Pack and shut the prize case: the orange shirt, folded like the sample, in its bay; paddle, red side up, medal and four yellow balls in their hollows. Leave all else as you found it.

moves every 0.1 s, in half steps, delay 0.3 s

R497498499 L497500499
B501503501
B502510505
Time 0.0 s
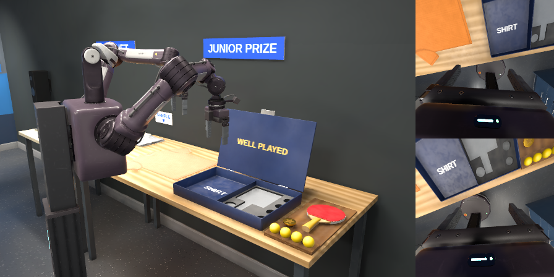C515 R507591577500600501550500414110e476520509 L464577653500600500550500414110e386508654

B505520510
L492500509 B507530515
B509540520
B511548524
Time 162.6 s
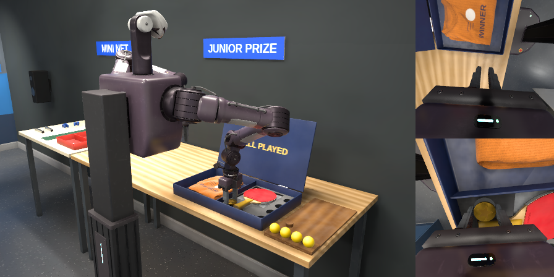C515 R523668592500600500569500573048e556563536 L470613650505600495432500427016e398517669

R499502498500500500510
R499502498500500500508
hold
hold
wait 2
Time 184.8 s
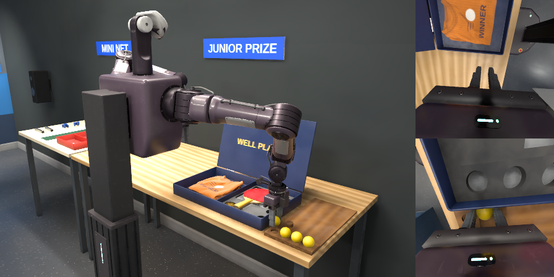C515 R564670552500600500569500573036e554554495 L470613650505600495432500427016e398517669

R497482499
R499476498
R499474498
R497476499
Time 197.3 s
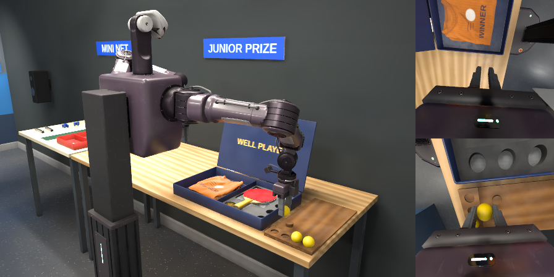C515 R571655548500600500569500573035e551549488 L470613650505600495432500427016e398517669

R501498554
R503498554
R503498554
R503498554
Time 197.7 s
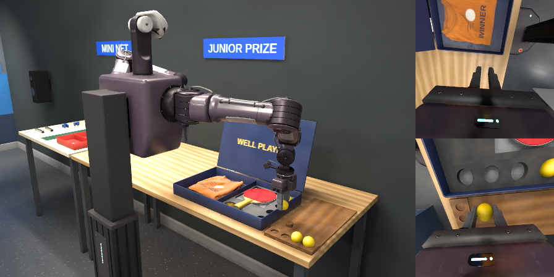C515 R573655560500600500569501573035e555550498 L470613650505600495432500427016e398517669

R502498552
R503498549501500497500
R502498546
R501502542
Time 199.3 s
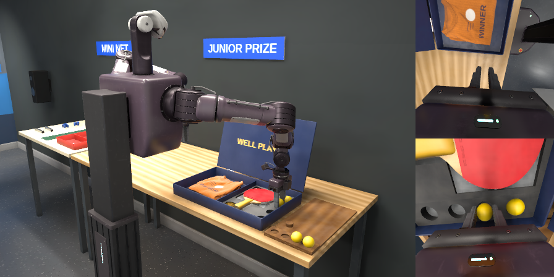C515 R575668587500600500569500573035e558557527 L470613650505600495432500427016e398517669

hold
hold
hold
R499498498
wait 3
R500498500500500500512
hold
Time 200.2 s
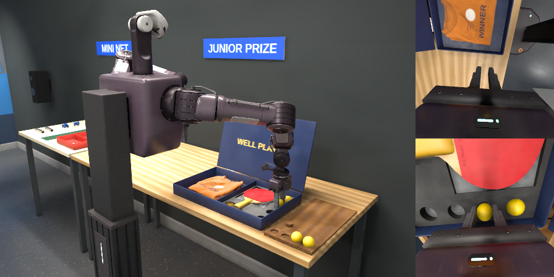C515 R575668587500600500569500573035e558557527 L470613650505600495432500427016e398517669

R497498499
hold
hold
hold
hold
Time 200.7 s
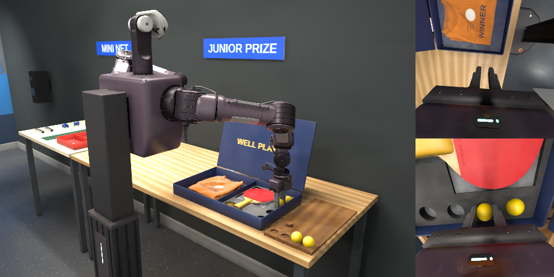C515 R576668587500600500569500573044e558557527 L470613650505600495432500427016e398517669

hold
R497486499
R497472499
R498466501
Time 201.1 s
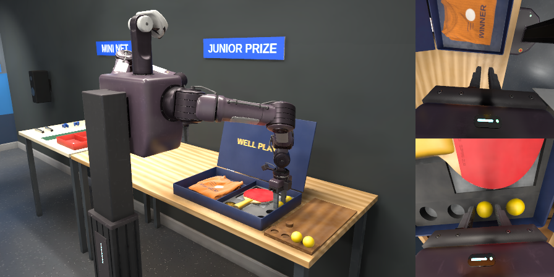C515 R576668587500600500569500573047e558557527 L470613650505600495432500427016e398517669

R497468499
R498468494
R498472488500500500508
R500474475
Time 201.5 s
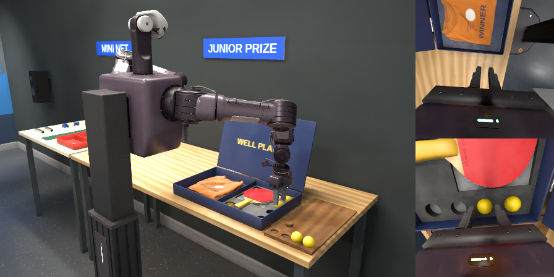C515 R575662587501600500569499573047e559554524 L470613650505600495432500427016e398517669

R500476460
R501482451
R500488449
R500494449
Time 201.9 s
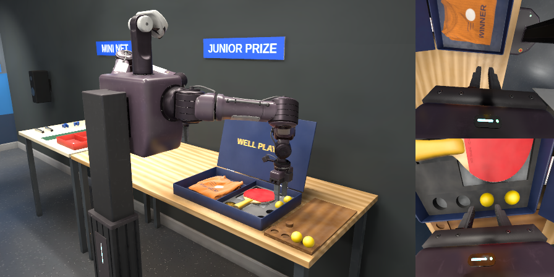C515 R576656582501600500569499573055e559552518 L470613650505600495432500427016e398517669

R500498449
R500498448
R501498445
R501498443
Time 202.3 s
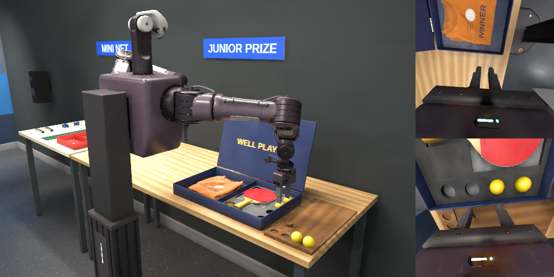C515 R576655571501600500569499573055e558550507 L470613650505600495432500427016e398517669

R501500443
R501500443
R501498443
R501498443
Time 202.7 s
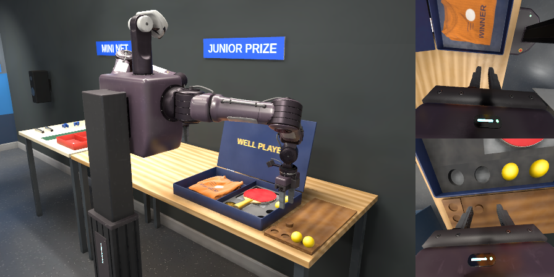C515 R577655558501600500569499573055e555550496 L470613650505600495432500427016e398517669

R501498443
R499498446
R500498448
R500498449
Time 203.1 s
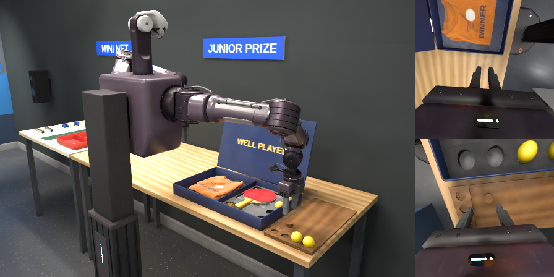C515 R577655546500600500569499573055e550549486 L470613650505600495432500427016e398517669

R500498449
R500504449
R500512449
R500518456
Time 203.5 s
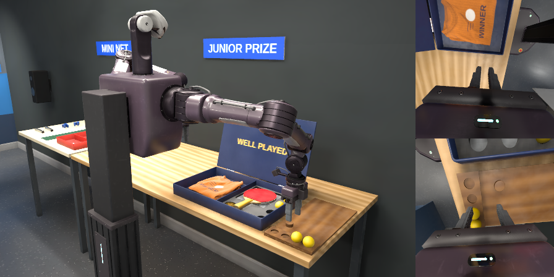C515 R578655534500600500569500573055e545549478 L470613650505600495432500427016e398517669

R499524465
R500526479
R498528492
R497530499
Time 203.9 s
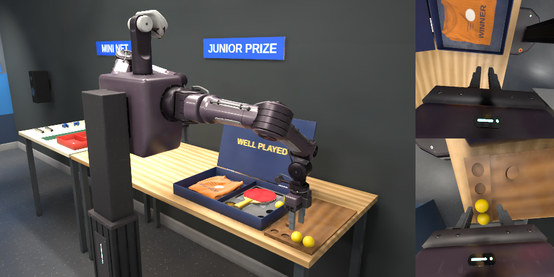C515 R578659525500600500569500573055e541549474 L470613650505600495432500427016e398517669

R497530499
R496530499
R498526501500500500500
R498514501
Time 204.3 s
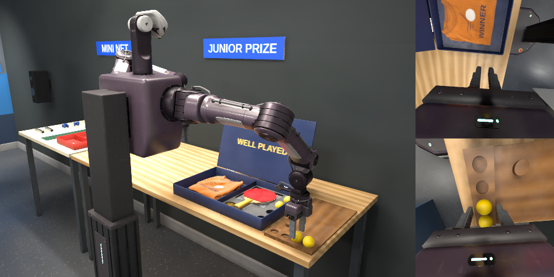C515 R578666524500600500569500573055e543550476 L470613650505600495432500427016e398517669

hold
hold
hold
R497498499
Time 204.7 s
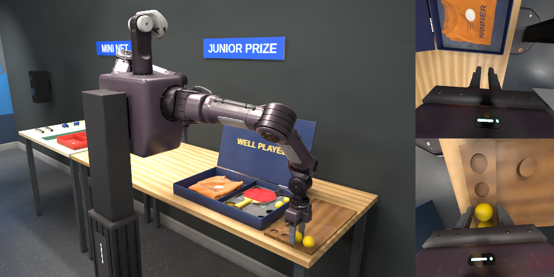C515 R578670524500600500569500573055e545551478 L470613650505600495432500427016e398517669

R497498499500500500497
hold
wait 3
R498498501500500500497
hold
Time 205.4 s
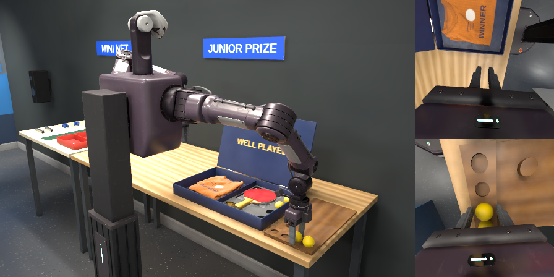C515 R578670523500600500569500573052e545551478 L470613650505600495432500427016e398517669

R498498501500500500497
hold
R496498499499500498497
hold
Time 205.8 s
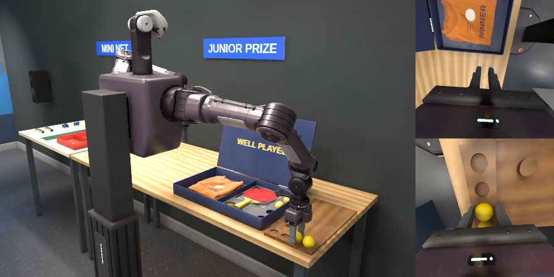C515 R578670524500600500569500573046e545551479 L470613650505600495432500427016e398517669

R497498499500500500497
hold
R498498501500500500497
hold
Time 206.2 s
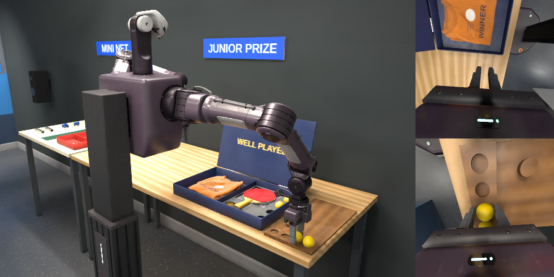C515 R578670523500600500569500573040e545551478 L470613650505600495432500427016e398517669

hold
R497498499500500500497
hold
hold
R498498501500500500497
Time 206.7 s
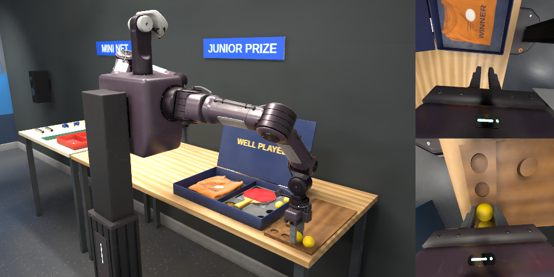C515 R578670524500600500569500573037e545551478 L470613650505600495432500427016e398517669

hold
hold
hold
R496498499500500500497
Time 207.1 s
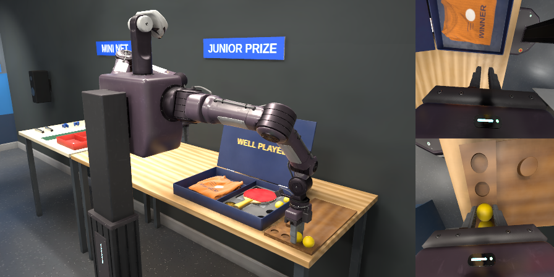C515 R578670524500600500569500573035e545551479 L470613650505600495432500427016e398517669

hold
R496498499
hold
R496498501
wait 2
R497486499
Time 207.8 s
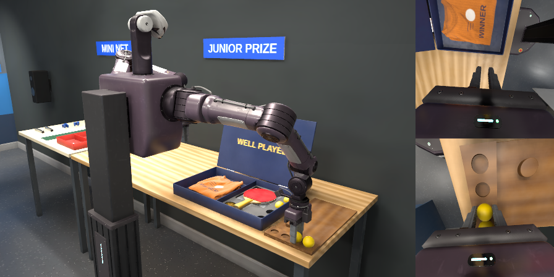C515 R578670524500600500569500573034e545551479 L470613650505600495432500427016e398517669

R497474499
R497468499
R496468501
R498468501
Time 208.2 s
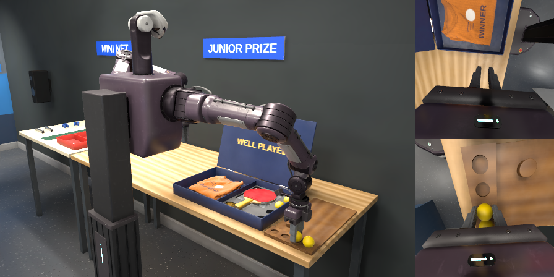C515 R578668523500600500569500573034e544550477 L470613650505600495432500427016e398517669

R497468505
R494468514
R490468528
R484476537
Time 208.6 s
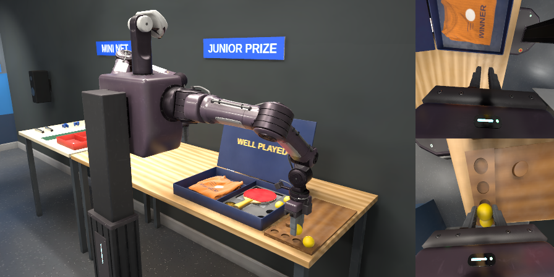C515 R578661524500600500569500573034e542549474 L470613650505600495432500427016e398517669

R484482543
R484490543
R485496545
R483498545
